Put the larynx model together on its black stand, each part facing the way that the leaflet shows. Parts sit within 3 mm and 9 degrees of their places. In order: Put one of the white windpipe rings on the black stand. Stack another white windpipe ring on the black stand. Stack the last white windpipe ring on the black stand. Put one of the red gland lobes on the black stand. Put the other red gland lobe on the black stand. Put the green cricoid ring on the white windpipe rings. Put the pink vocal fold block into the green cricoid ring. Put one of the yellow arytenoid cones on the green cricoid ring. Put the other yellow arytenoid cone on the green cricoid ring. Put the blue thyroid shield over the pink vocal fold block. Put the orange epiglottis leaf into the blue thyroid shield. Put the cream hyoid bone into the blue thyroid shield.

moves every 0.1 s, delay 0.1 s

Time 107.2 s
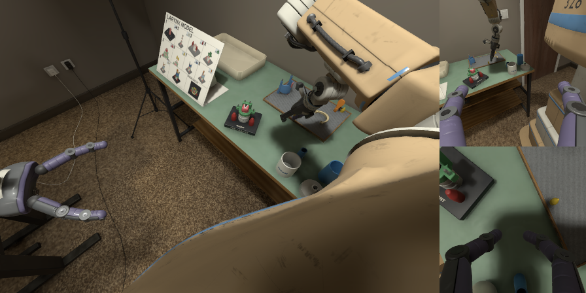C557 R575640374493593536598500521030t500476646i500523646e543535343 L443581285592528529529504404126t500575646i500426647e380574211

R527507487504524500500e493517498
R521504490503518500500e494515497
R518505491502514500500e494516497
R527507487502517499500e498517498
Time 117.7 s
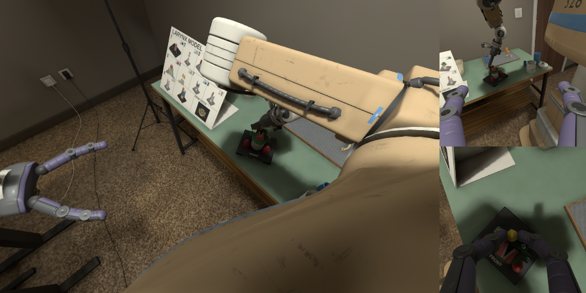C557 R542636362485588544595500531011t500486645i500513646e507543322 L443582285592527529529504404126t500575646i500426647e381574211

hold
Rt500508497i500488496
Rt500502499i500497499
R501498499t500498500i500501500
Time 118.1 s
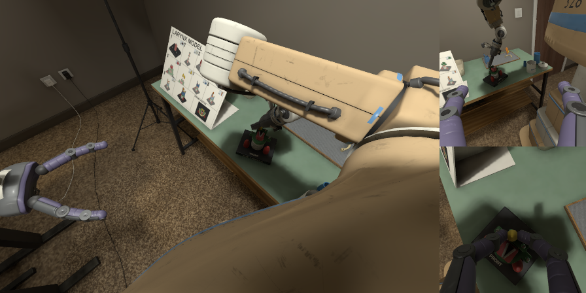C557 R541636361485588545595500531011t500485645i500513646e507543322 L443582285592527529529504404126t500575646i500426647e381574211

Rt500496500i500503500
R502499500t500495500i500504500
R502499500
Ri500504500
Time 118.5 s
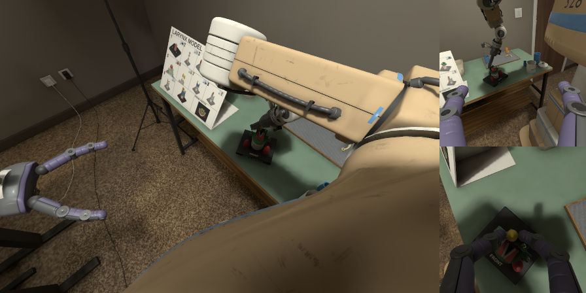C557 R541636361485588544595500531018t500482645i500516646e507542322 L443582285592527529529504404126t500575646i500426647e381574211

hold
hold
Rt500499500i500502500
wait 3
R501485499t500498500i500502500
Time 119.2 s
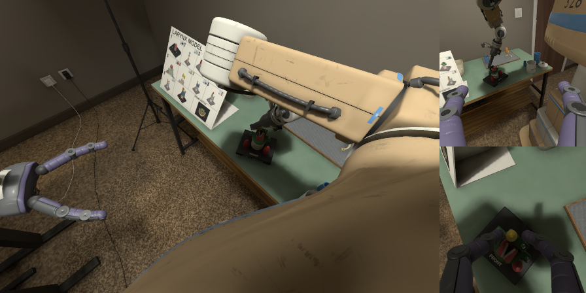C557 R542636361485588544595500531026t500479646i500521646e507542322 L443582285592527529529504404126t500575646i500426647e381574211

R502471500
R510464502501503500500
R520469506502507500500
R532479512502513501500
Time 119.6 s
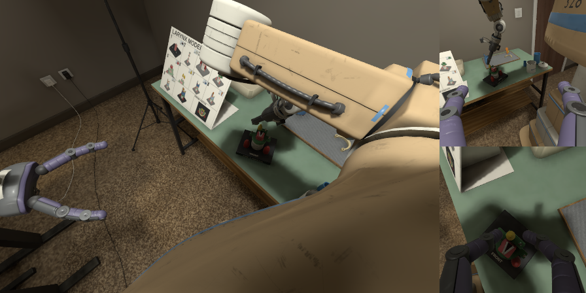C557 R543627362486588545596500529029t500477646i500522646e508535323 L443582285592527529529504404126t500575646i500426647e381574211

R541489516503517501500e518495517
R546495517504518501500
R548496517504519500500
R547496516504519499500
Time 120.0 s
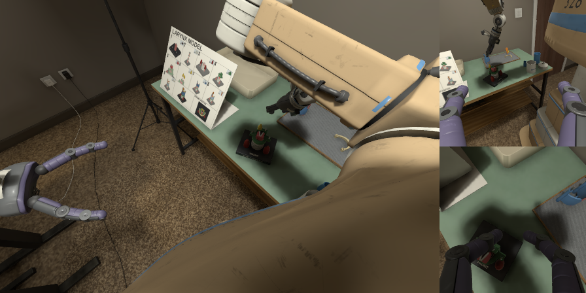C557 R558621368496586551600500508030t500477646i500523646e516532330 L443582285592527529529504404126t500575646i500426647e381574211

R547495516504519499500
R547495515504519499500e513507509
R546495515504519499500e512506508
R546495515504520499500e512507506
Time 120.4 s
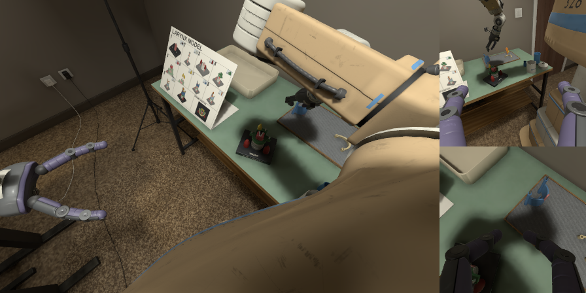C557 R577620375510583554598500481030t500477646i500523646e522535335 L443581285592527529529504404126t500575646i500426647e381574211

R545495515504520498500e510508505
R545496514504519498500e511508507
R545495514504519498500e515508506
R544495513503519497500e515505506
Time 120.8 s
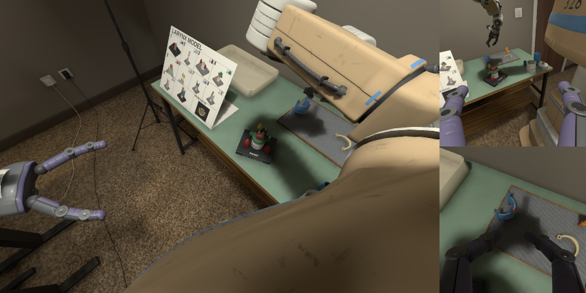C557 R597618382526580553589500455030t500477646i500523646e528537338 L443581285592528529529504404126t500575646i500426647e381573211

R545496513503519497500e516506507
R544495513503519497500
R545495513503520497500
R544496512503519496500
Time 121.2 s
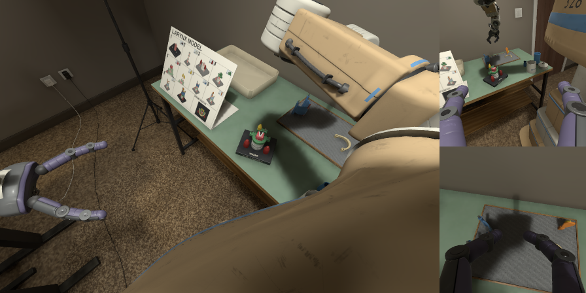C557 R615617388542577547574500433030t500477646i500523646e536540341 L443582285592528529529505404126t500575646i500426647e381574211

R544496512503519496500
R544495512502519496500
R543495511502518497500
R536496509502515497500
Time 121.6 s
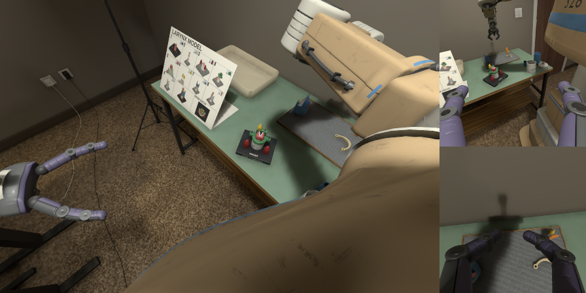C557 R634616393558573536553500415030t500477646i500523646e548543344 L443582285592528529529504404126t500575646i500426647e380574211

R528496506502512497500
R514497503501507498500
R505497500
hold
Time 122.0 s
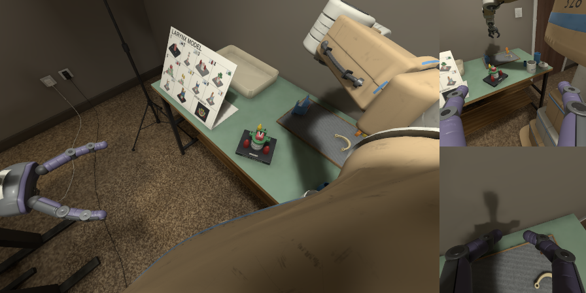C557 R646615396566571526537500407030t500477646i500523646e559544345 L443582285592528529529504404126t500575646i500426647e380574211

hold
hold
hold
R498498498
R497498497
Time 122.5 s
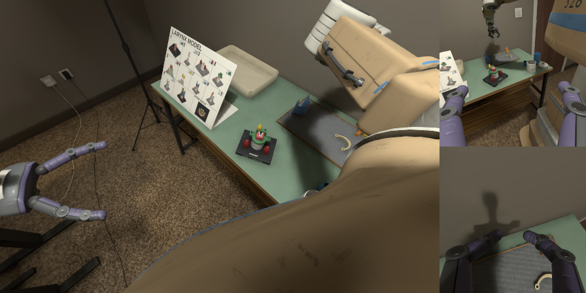C557 R646615396566570526537500407030t500477646i500523646e559544345 L443582285592528529529504404126t500575646i500426647e380574211

hold
hold
hold
B497500500
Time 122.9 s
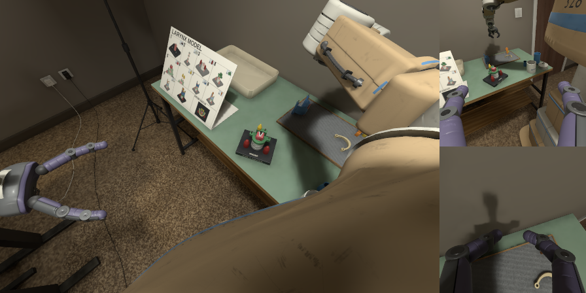C557 R646615396566570526537500407030t500477646i500523646e558544345 L443582285592528529529504404126t500575646i500426647e380574211

B486499500
B470498500
B455496500
B446496500
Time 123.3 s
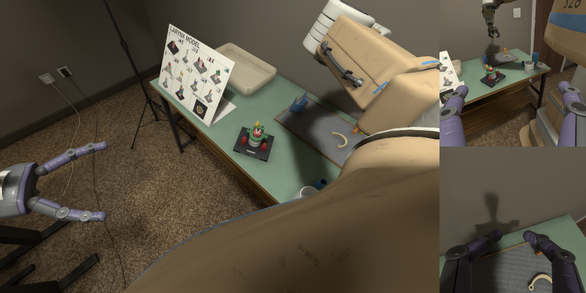C558 R647615395566570526537500407030t500477646i500523646e558544345 L444582284592528529529504404126t500575646i500426647e380574211

B447496500
B452496500
B465497500
B482499500
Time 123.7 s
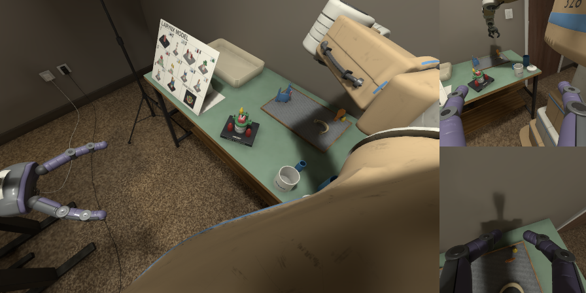C557 R645614397566571526537500407030t500477646i500523646e556544348 L442581286592528529529505404126t500575646i500426647e378574214

R498498502500500500500
R497498501
hold
hold
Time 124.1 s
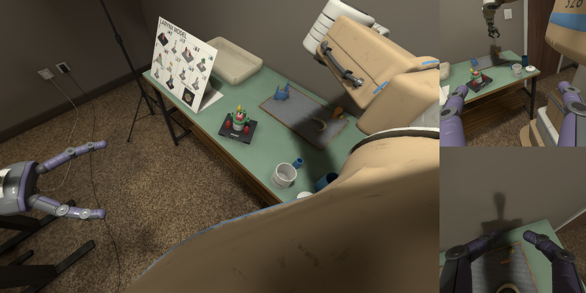C558 R645615396566571526537500407030t500477646i500523646e559544344 L442582286592527529529504404126t500575646i500426647e381573211

R503497495
hold
hold
hold
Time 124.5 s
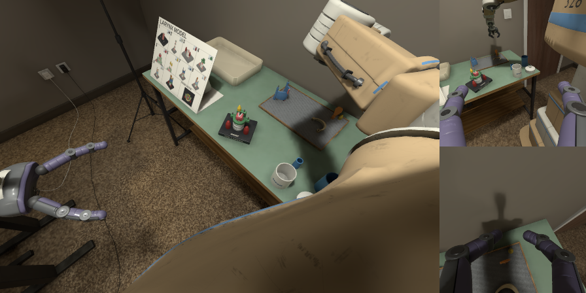C557 R646615396566571526537500407030t500477646i500523646e558544345 L443582285592528529529504404126t500575646i500426647e380574211

hold
hold
R500499498 L500500498
R500504498e499512499 L500505498e500506502
R500512498e498524499 L500513498e501515503
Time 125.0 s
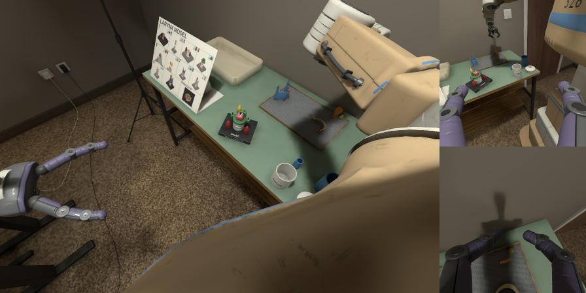C557 R646615396566571526537500407030t500477646i500523646e559544345 L443582285592528529529504404126t500575646i500426647e380574211

R499520499e498533498 L500521498e501521503
R499525499e499535498 L499525499e501523502
R499525498e500533498 L500525499e501523502
R500519498e499527499 L500520498e500521502
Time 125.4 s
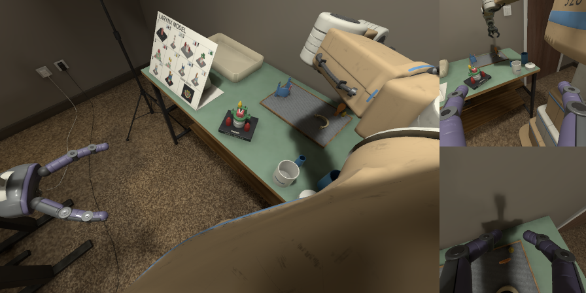C557 R646616396566571526537500407030t500477646i500523646e558549344 L443583285592528529529504404126t500575646i500426647e381574211

R500517498e500525500 L500518498e500520502
R500517498e500525500 L499518498e500521502
R500518499e500526500 L500519499e500521503
R500520499e500528499 L500521499e500522502
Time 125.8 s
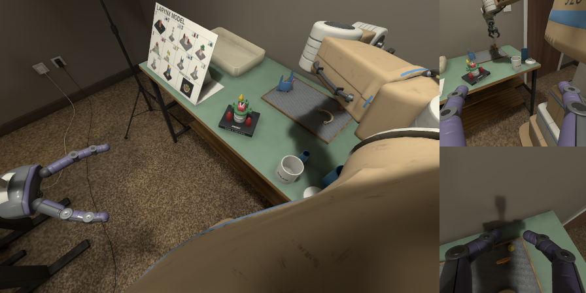C557 R646616395566571526537500407030t500477646i500523646e558552343 L443583285592528529529504404126t500575646i500426647e381575211

R500518498e499527499 L500518498e499521503
R499510499e498521500 L500510498e499517503
R499503498e499513500
hold
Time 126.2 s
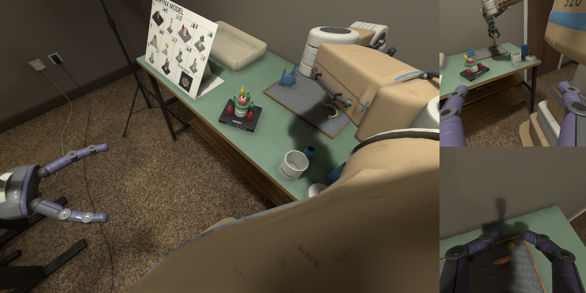C557 R646615395566571526537500407030t500477646i500523646e558553343 L443582284592528529529504404126t500575646i500426647e381575211

hold
hold
hold
R500514499
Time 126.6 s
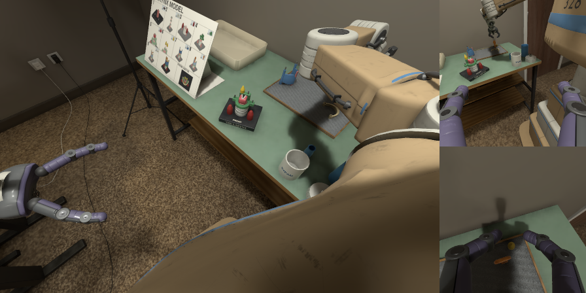C557 R646615395566571526537500407030t500477646i500523646e558554343 L443581284592528529529504404126t500575646i500426647e381575211

R500529499
R500536499
R500534499
R499532498
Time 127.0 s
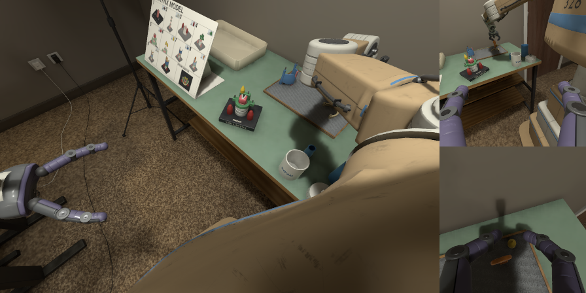C557 R646624395566571526537500407030t500477646i500523646e560559341 L443582284592528529529504404126t500575646i500426647e381575211

R499527498
R499515498
hold
R499499499
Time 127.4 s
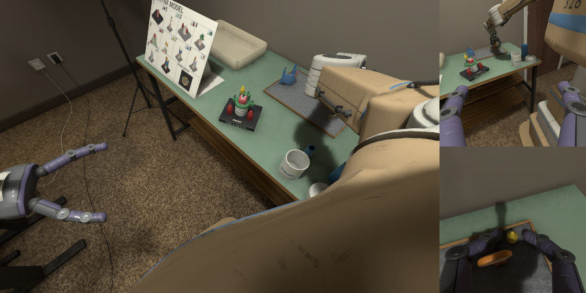C557 R646636395566571526537500407030t500477646i500523646e564565339 L443582284592528529529504404126t500575646i500426647e381575211

hold
R500498498
hold
hold
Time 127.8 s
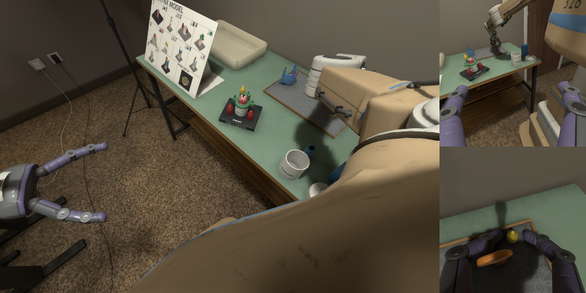C557 R646636395566571526537500407030t500477646i500523646e564565339 L443582284592528529529504404126t500575646i500426647e381575211

Rt500504500i500495500
hold
hold
Rt500504500i500495500
Ri500495500
